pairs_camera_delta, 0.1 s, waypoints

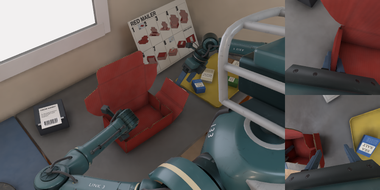R 186 -64 1121, -39 70 59, 69 -20 70, 72. L -118 160 1010, -33 37 87, 78 -42 47, 11. Base. Camera 836, -1 -72 -69

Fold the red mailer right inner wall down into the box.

R: position x=-75 y=+37 z=-30 rotation rx=-9.5 ry=-18.7 rz=+10.6 | L: position x=-1 y=+13 z=+9 rotation rx=+0.6 ry=-1.3 rz=+0.8 grip=-2 | base forward=+0 left=+0 turn_left=+0.0
